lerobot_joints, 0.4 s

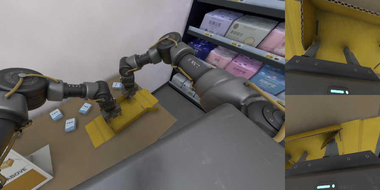R joints 88 15 -117 83 -62 1 -34, 546 -149 43, 0 0 -100, 23 -97 0, 0. L joints 88 -5 -126 88 -55 -1 17, 460 11 15, 1 0 -100, 22 -98 0, 76. Torso joints 798. Base. Camera 112 -32 666, 54 -26 -80, -44 -90 0
{"right_j1.pos": 87.7, "right_j2.pos": 14.7, "right_j3.pos": -116.8, "right_j4.pos": 83.1, "right_j5.pos": -62.5, "right_j6.pos": 0.9, "right_j7.pos": -34.1, "right_grip.pos": 0, "left_j1.pos": 88.4, "left_j2.pos": -5.3, "left_j3.pos": -125.7, "left_j4.pos": 88.1, "left_j5.pos": -54.6, "left_j6.pos": -0.8, "left_j7.pos": 16.5, "left_grip.pos": 69, "t1.pos": 798.0, "forward.pos": 0.0, "left.pos": 0.0, "turn_left.pos": 0.0}

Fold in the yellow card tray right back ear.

{"right_j1.pos": 86.6, "right_j2.pos": 10.7, "right_j3.pos": -117.2, "right_j4.pos": 75.0, "right_j5.pos": -62.1, "right_j6.pos": 3.9, "right_j7.pos": -37.1, "right_grip.pos": 0, "left_j1.pos": 87.0, "left_j2.pos": -5.7, "left_j3.pos": -126.5, "left_j4.pos": 86.3, "left_j5.pos": -53.8, "left_j6.pos": -0.9, "left_j7.pos": 15.5, "left_grip.pos": 69, "t1.pos": 796.8, "forward.pos": 0.0, "left.pos": 0.0, "turn_left.pos": 0.0}
